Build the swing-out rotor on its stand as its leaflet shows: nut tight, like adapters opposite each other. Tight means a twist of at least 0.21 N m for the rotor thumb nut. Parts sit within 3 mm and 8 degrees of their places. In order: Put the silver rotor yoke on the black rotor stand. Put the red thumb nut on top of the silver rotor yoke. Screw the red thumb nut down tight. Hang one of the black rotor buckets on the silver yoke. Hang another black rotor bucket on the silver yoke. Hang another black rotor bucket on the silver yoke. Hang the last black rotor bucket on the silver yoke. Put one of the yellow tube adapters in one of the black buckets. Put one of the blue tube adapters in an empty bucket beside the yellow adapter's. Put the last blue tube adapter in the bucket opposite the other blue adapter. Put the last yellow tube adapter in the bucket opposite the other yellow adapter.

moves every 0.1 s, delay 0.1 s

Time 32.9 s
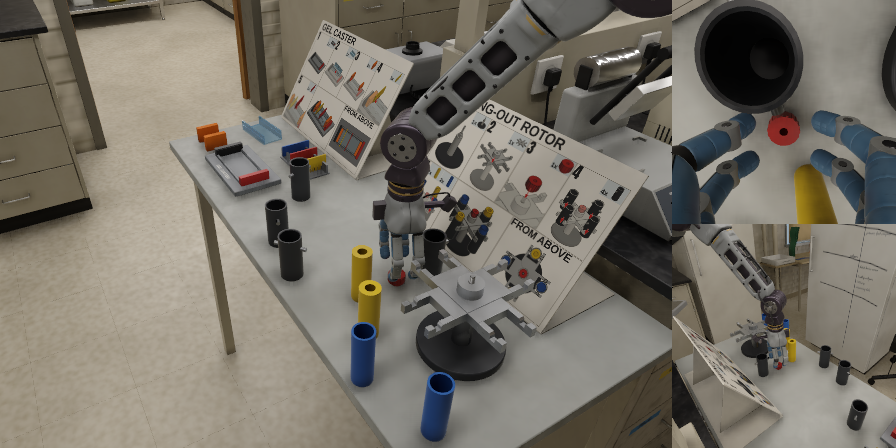C536 R527660444500600500514500401042t518471647i518529647m482530647r482471647e587528416

R500516500t500510500i500489500m500489500r500511500
R500512500t500511500i500489500m500489500r500511500
R500508500t500511500i500489500m500488500r500511500
Rt500505500i500495500m500495500r500505500
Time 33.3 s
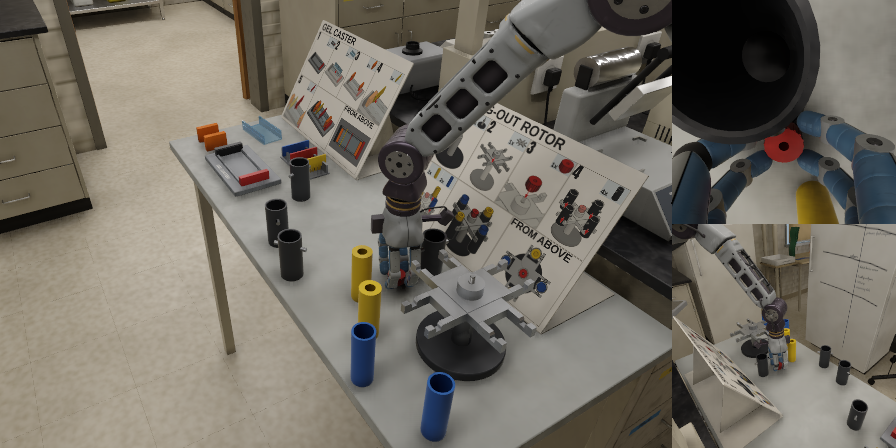C536 R527666444500600500514500401017t518484647i518517647m482518647r482483647e585533417

Rt500503500i500495500m500495500r500505500
R500500500t500505498i500494497m500493497r500506497
Rt500510495i500487494m500486494r500513494
R500498500t500511495i500486493m500485493r500515493
R500485500t500509496r500513494
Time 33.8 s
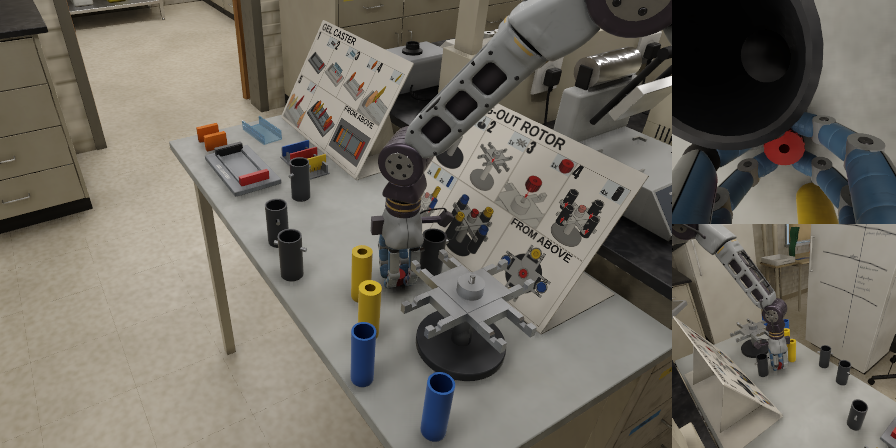C536 R527666444500600500514500401006t519489646i518511646m482513646r482488646e584534417

R500470500500499500500t500508496i500487494m500485493r500515493
R501455498500495500500
R503448495500489500500i500488495m500491496r500514494
R507446487500482500500t499505498r500513494
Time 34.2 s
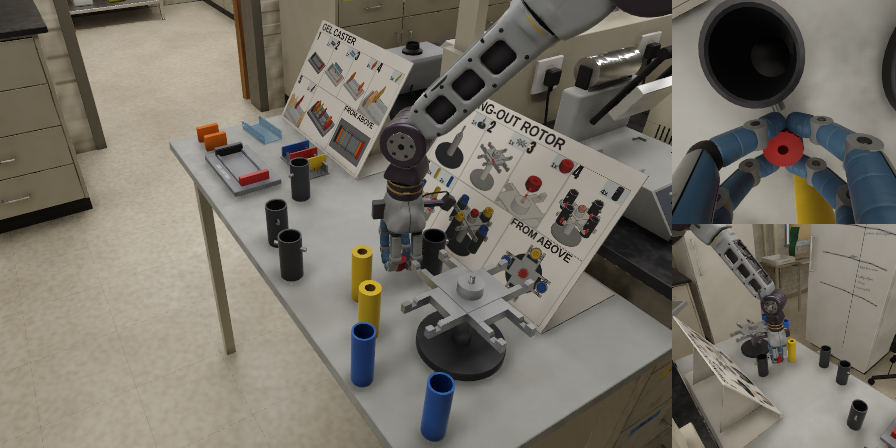C536 R527655443500600500517500401000t519494644i518509644m482507644r482490645e588526415

R512450479500477499500i500489495
R517456470500474499500
R521463464500472500500
R524471458500471500500
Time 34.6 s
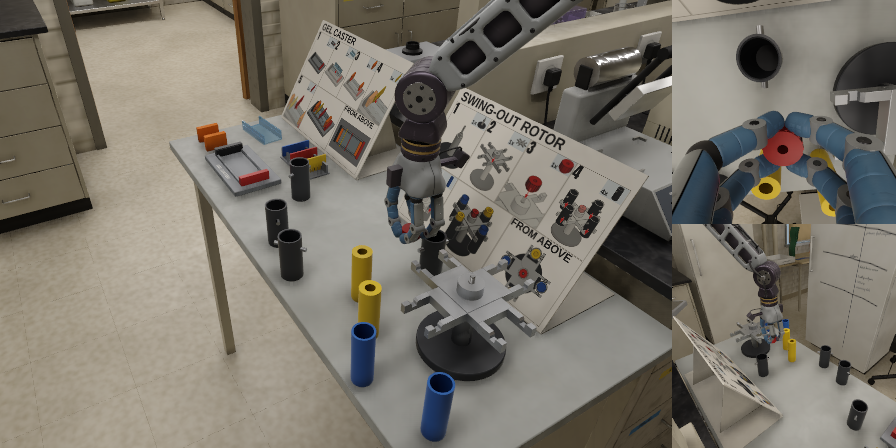C536 R532634435500600500546501411000t520493645i518509644m482508644r482490645e598509407

R526478455500471499500t499505497i500490496m500491496r500512495
R527486454500473499500
R527493455500476499500i500491496m500492496r500511495
R522502462500482499500i500489496m500490496r500513495
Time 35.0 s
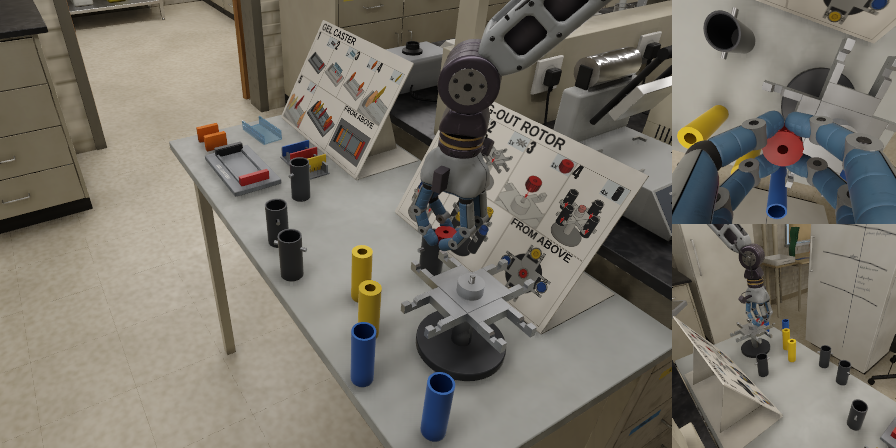C536 R543624416499600501578501438000t520493644i518509644m482508644r482490645e608496396

R515508473499488499500t498507497i500488495m500489495r500514494
R508507486499494500500
hold
hold
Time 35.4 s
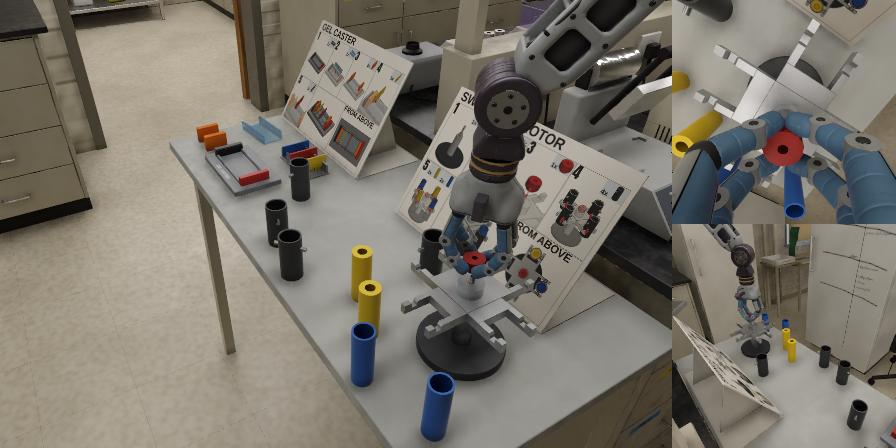C536 R549626404500600501589501454000t520493644i518509645m482508644r482490645e611493390

hold
R500500500
R500501500t499506497i500490495m500490495r500512494
R500502500
R500503500
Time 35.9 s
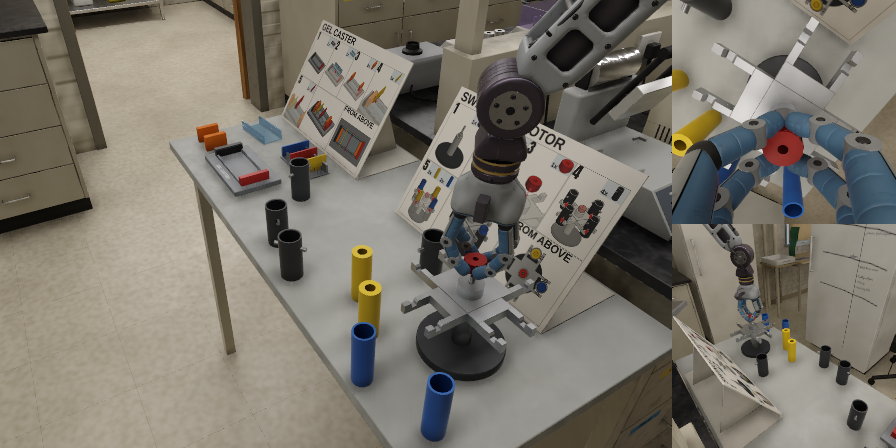C536 R550626404499600500589501454000t520493644i518509645m482508644r482490645e611493390

R500503500
R500503500i500488495m500489495r500514494
R500503500
R500504500
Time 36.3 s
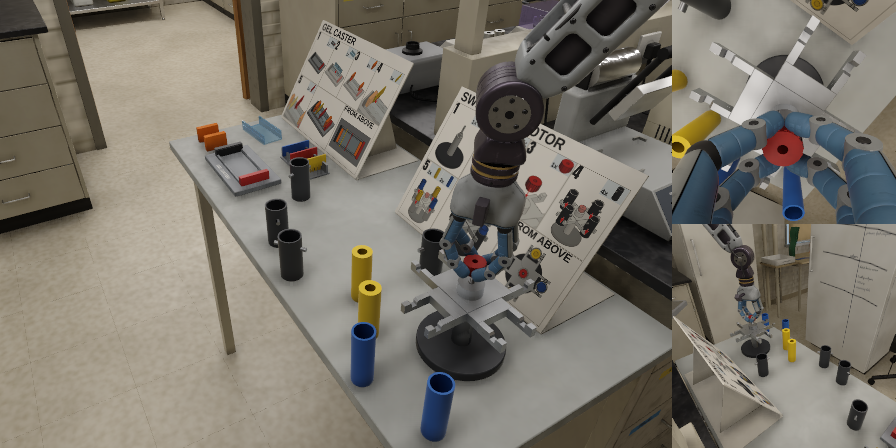C536 R550627404499600500589501454000t520493644i518509644m482508644r482490645e610493390

R500504500
R500505500
R500505500
R500504500
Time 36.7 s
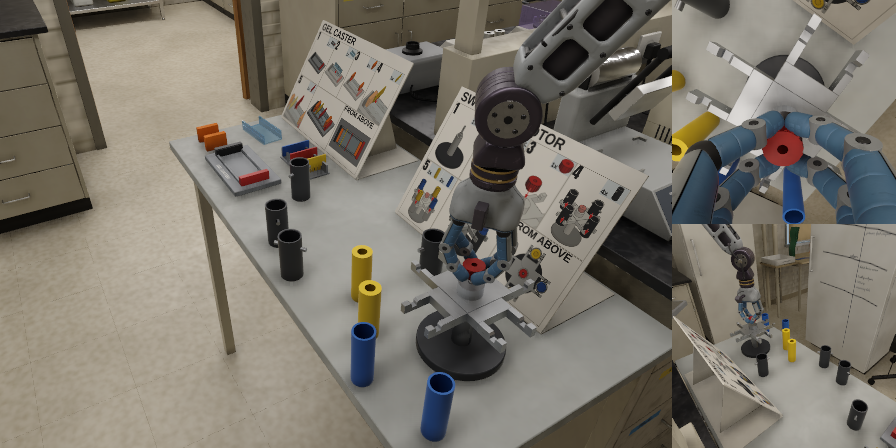C536 R550629404499600500589501454000t520493644i518509645m482508644r482490645e609494390

R500503500
R500503500500501500500
R500502500500508500500
R500501500500518500500
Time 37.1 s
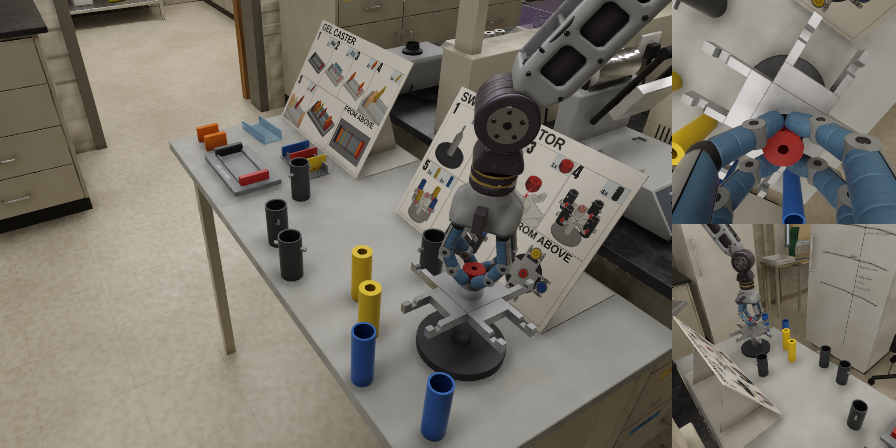C536 R550630404500600500589500454000t520493644i518509645m482508644r482490645e608495391

R500501500500534500500
R500502500500547500500
R500502500500554500500
R500501500500556500500
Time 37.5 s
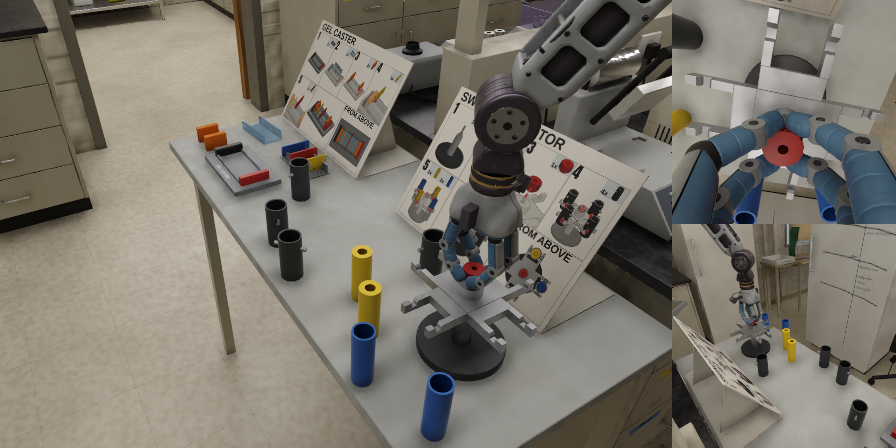C536 R550630404500600500560501420000t520493644i518509645m482508644r482490645e608495391

R500501501500556500500
R500502501499556500500
R500502501499556500500
R500501501500556500500
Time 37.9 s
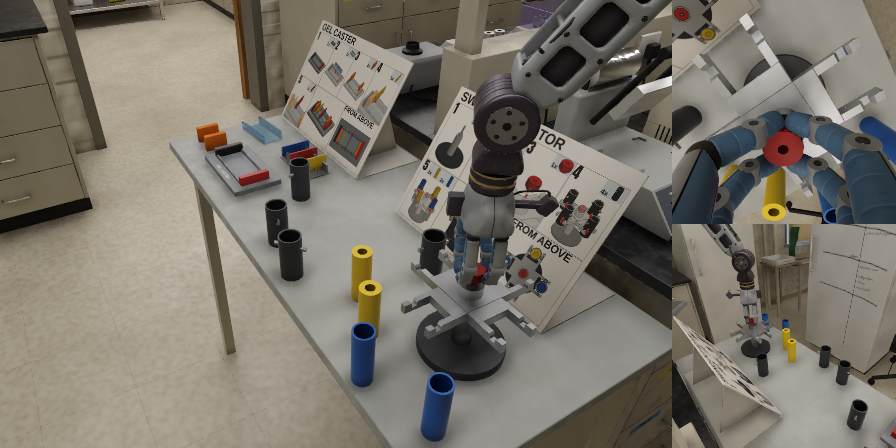C536 R549631404500600500484500401000t520493644i518509645m482508644r482490645e608495391

R500501500500556500500
R500502500500556500500
R500502501500555500500
R500501501500555501500
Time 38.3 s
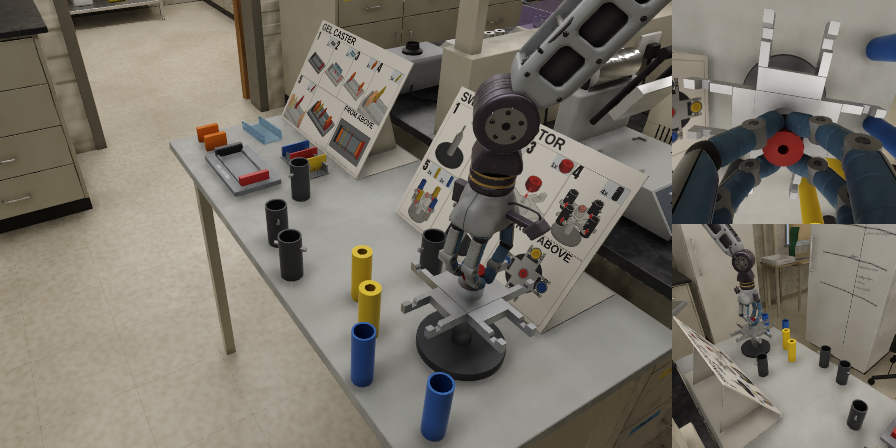C536 R549631404500600500417500444000t520493644i518509645m482508644r482490645e608495391

R501502501500556501500
R501502501499556500500
R500501500499555500500
R500502500500555500500
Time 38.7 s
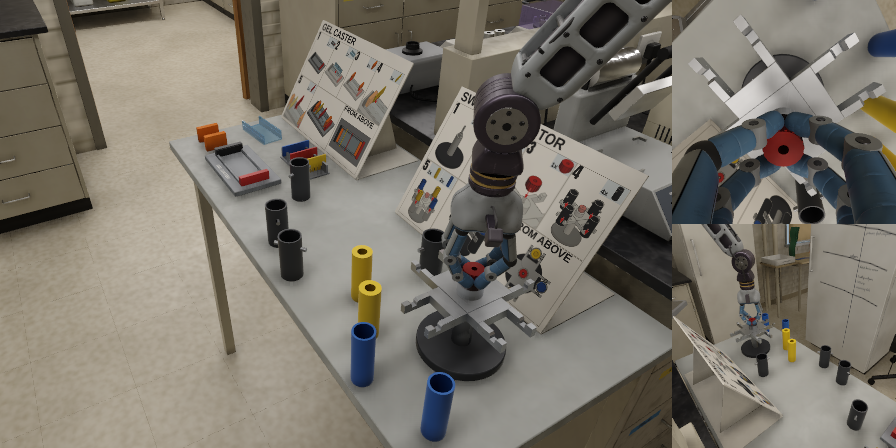C536 R549631404500600500402500521000t520493644i518509645m482508644r482490645e608495391

R501502500500555500500
R501501500500555500500
R501502500500556501500
R501502500500556501500
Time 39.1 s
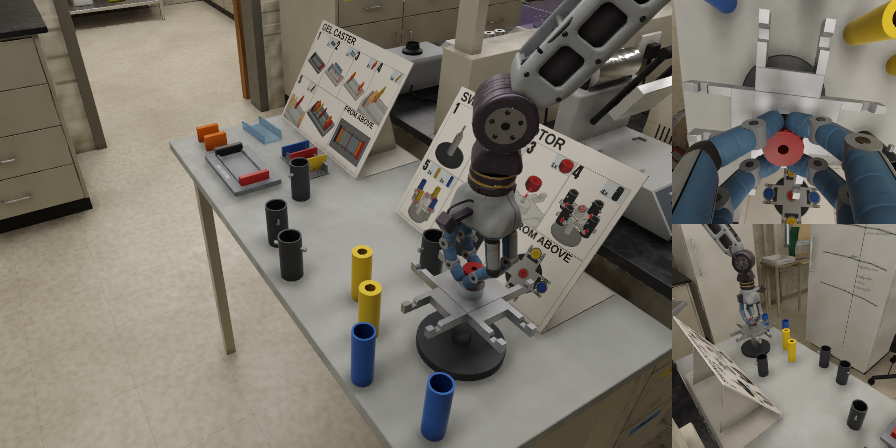C536 R549631404500600500447500585000t520493644i518509645m482508644r482490645e608495391

R500501500500555500500
R500502500499555500500
R500502500500555501500
R500501500500555500500
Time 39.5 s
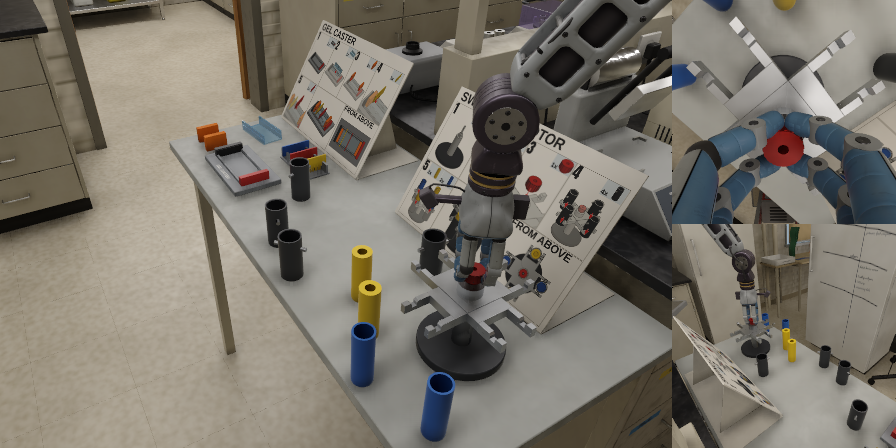C536 R550631404500600500525500597000t520493644i518509645m482508644r482490645e608495391

R500502500500555500500
R500502500500556500500
R500501500500556501500
R500502500500552501500
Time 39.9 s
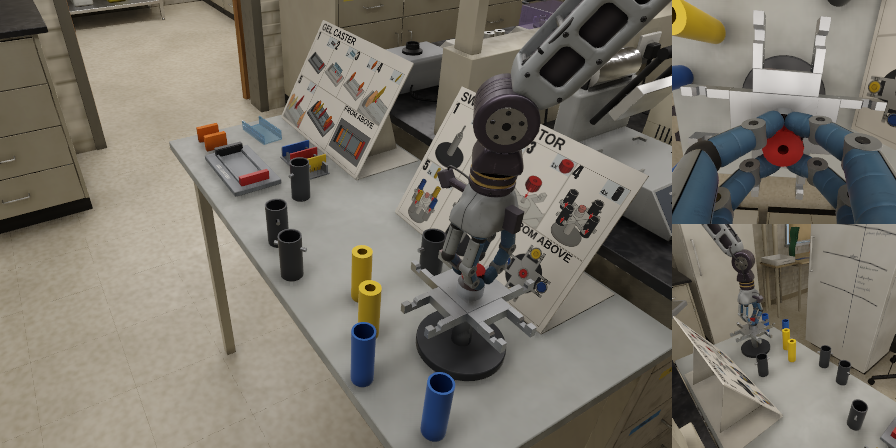C536 R550631404500600500587500549000t520493644i518509645m482508644r482490645e608495391

R500502500500533500500
hold
hold
hold
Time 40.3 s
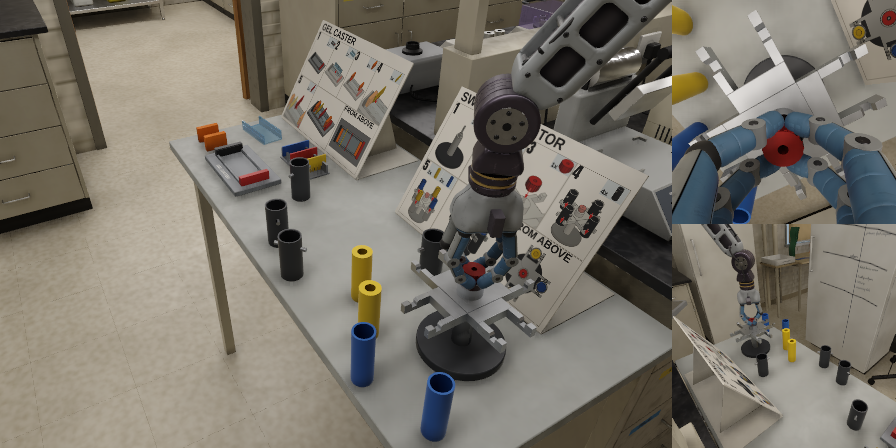C536 R550631404500600500600500502000t520493644i518509645m482508644r482490645e608495391

Rt499505498i500491496m500491496r500511495
Rt499498500i500499499m500499499r500503498
R500502500500499500500t499491502i500508501m500508502r500494501
R500502500500498500500t499488502i500511502m500511503r500491502
R500501500500497500500t499488502i500511502m500512503r500490502
R500500500500493500500t499493501i500508502r500492502
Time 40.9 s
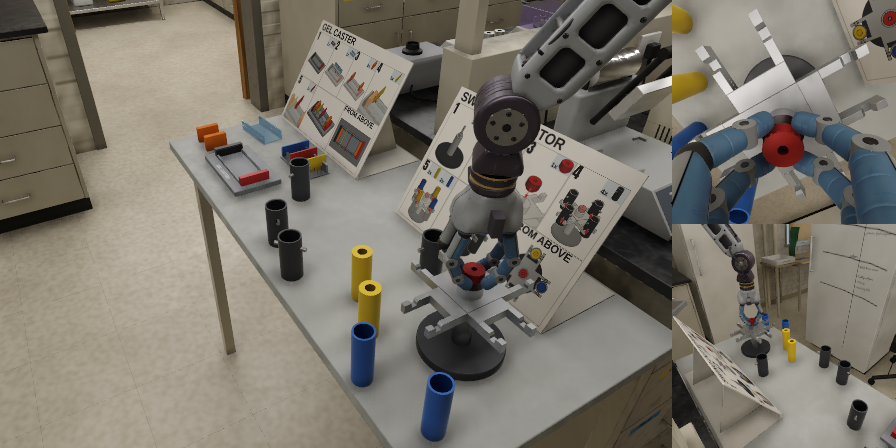C536 R550631404500600500600500503017t519483646i518516646m482516646r482484646e608495391

R500500500500475500500t499499500i500502500m500502500r500497500
R500500500500456500500r500501500
R500500500500446500500t500502500i500499500r500501500
R500499500501444500500r500501500
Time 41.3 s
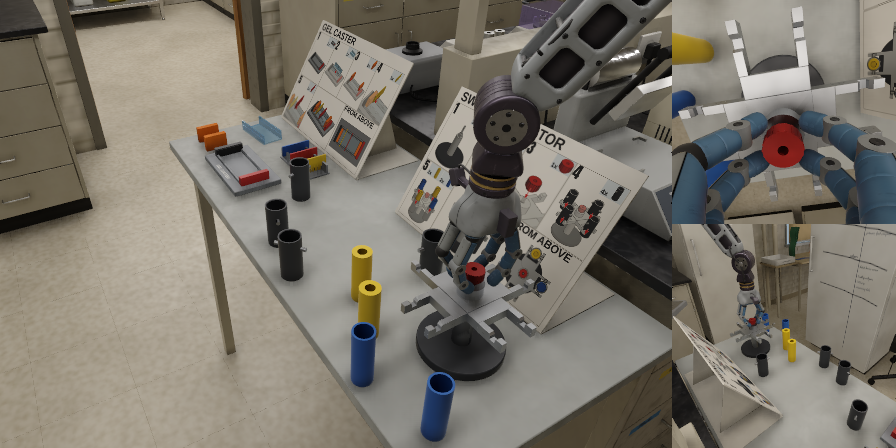C536 R550631404500600500589500546024t518480647i518520646m482520647r482480647e607495391

R499500501501444500500
R499500500500443500500
R500500500500443499500
R501499500500444499500
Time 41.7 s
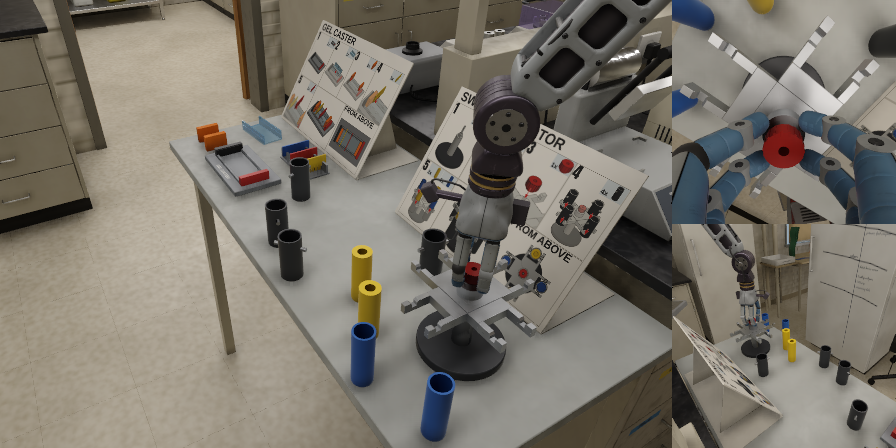C536 R549631404500600500527500596023t518481647i518520647m482520647r482480647e607495391

R500500500500444500500
R499500500500444500500
R499500500500443500500
R500500500500443500500
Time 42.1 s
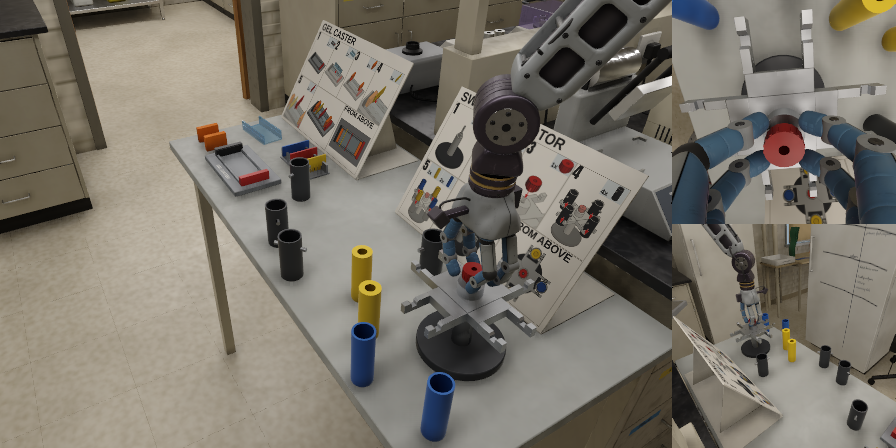C536 R549631404500600500448500585023t518481647i518520647m482520647r482480647e608495391

R500500500500444500500
R500499500500444500500
R500499500501444500500
R500500500501444500500
